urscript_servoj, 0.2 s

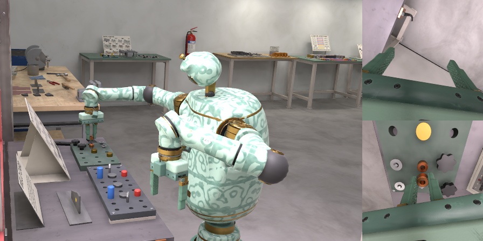R joints 89 85 -81 80 -125 107 -144, 421 -607 82, 0 -1 -100, 97 25 -1, 22. L joints 113 81 -84 118 150 -134 107, 390 399 196, -1 0 -100, -34 94 1, 110. Torso joints 277. Base. Camera 819 1518 728, -37 -90 -25, -93 36 6
servoj([1.5587, 1.4852, -1.4142, 1.3989, -2.1886, 1.8689, -2.5059]) # right
rq_move(204) # right
servoj([1.9646, 1.4208, -1.4727, 2.0549, 2.6149, -2.3304, 1.8720]) # left
rq_move(0) # left
set_torso([0.277])
set_base([0.000, 0.000, 0.0000])

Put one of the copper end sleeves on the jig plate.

servoj([1.5468, 1.5042, -1.3897, 1.6328, -2.1981, 1.8981, -2.3059]) # right
rq_move(255) # right
